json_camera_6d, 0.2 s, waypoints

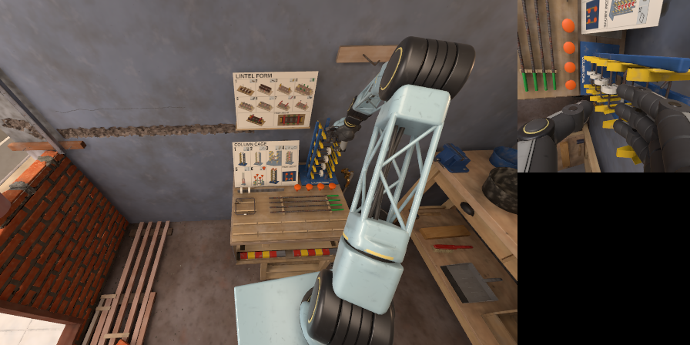R 414 -156 1098, -2 39 92, -5 -92 39, 32, tips 0 -28 176, 30 27 178, 0 27 178, -30 27 178. Base. Camera 1079, 0 -68 -74
{"arm": {"position": [0.414, -0.156, 1.098], "rotation": [-0.998, 0.041, -0.040, -0.053, -0.918, 0.393], "gripper": 0.032, "thumb": [0.000, -0.028, 0.176], "index": [0.030, 0.027, 0.178], "middle": [0.000, 0.027, 0.178], "ring": [-0.030, 0.027, 0.178]}, "base": [0.000, 0.000, 0.000]}

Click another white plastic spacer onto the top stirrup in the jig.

{"arm": {"position": [0.411, -0.119, 1.065], "rotation": [-0.999, 0.036, -0.039, -0.049, -0.903, 0.426], "gripper": 0.051, "thumb": [0.000, -0.038, 0.176], "index": [0.030, 0.036, 0.178], "middle": [0.000, 0.036, 0.178], "ring": [-0.030, 0.036, 0.178]}, "base": [0.000, 0.000, 0.000]}
